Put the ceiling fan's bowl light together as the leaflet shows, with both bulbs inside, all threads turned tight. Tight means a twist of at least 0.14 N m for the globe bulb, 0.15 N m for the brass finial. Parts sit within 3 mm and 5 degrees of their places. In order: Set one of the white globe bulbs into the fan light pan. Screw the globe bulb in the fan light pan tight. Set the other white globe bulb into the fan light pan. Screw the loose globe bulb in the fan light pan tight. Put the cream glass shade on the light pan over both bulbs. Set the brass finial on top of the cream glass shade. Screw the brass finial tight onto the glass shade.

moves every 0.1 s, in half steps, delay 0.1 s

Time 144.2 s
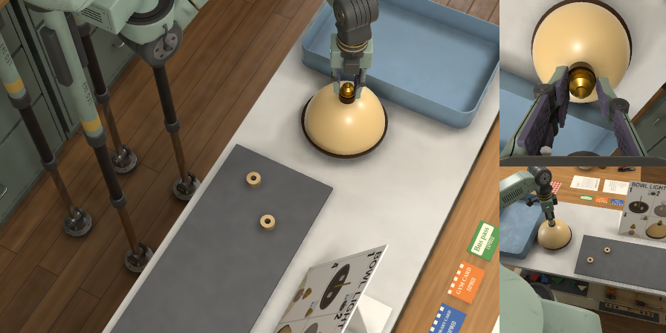C558 R541866525500600501400500509029e499816604

R498500501500612500500
R498500501500614500500
R500500500501614502500
R500500500501614502500e509518498
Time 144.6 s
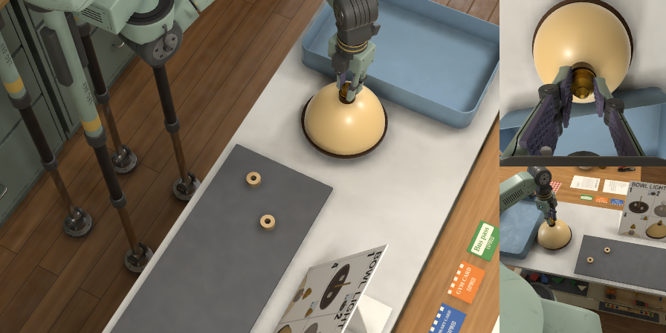C558 R541866525501600501432500574024e502823604

R500500500500614503500
R500500500500614503500e500502500
R500500500500616500500e498496501
R500500500500614500500e498498501
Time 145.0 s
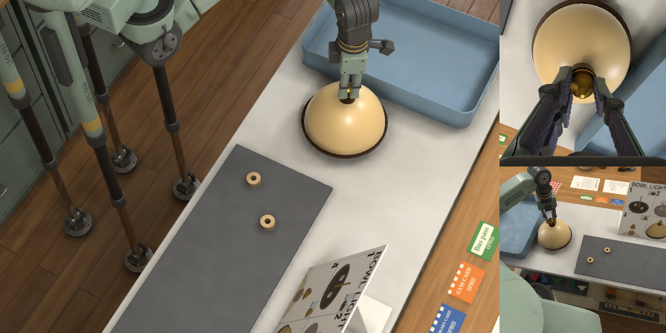C558 R541866525500600501508499600024e504826604

R500500500500614500500e498498501
R499500498500612500500
R499500498500586500500
R499500498500556500500e500496500
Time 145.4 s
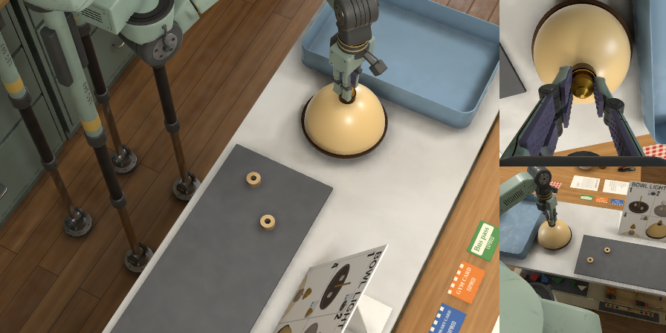C558 R541866525500600501578499563024e504826604

R499500498500540500500e491478502
R499500498501538502500
R499500498501538502500
R499500498498544501500
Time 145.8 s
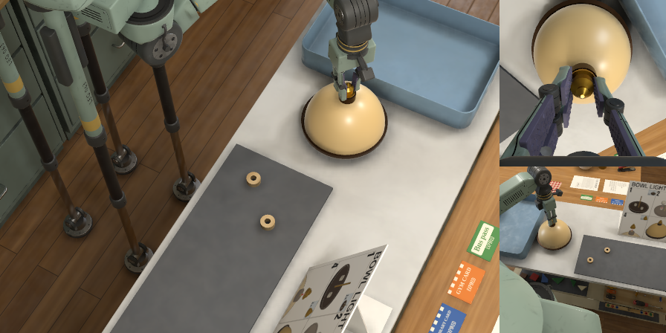C558 R541866525500600501595499532024e503825604

R499500498498568501500e500502500
R499500498498596501500e497496500
R499500498501612502500e497492500
R499500498501614502500e500498500
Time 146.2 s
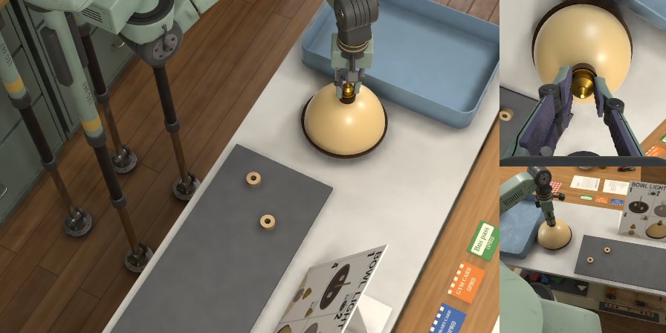C558 R541866525501600501600500494024e504826604

R499500498500614503500e503506500
R499500498500614503500e500500500
R499500498501616502500e503504497
R499500498501608502500e499492498
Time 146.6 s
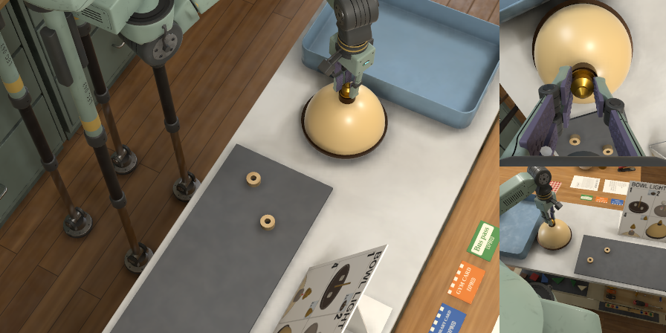C558 R541866525500600500555500416024e504826604

R497500500501586502500e497490500
R497500500501556502500
R497500500501542502500
R497500500501538502500
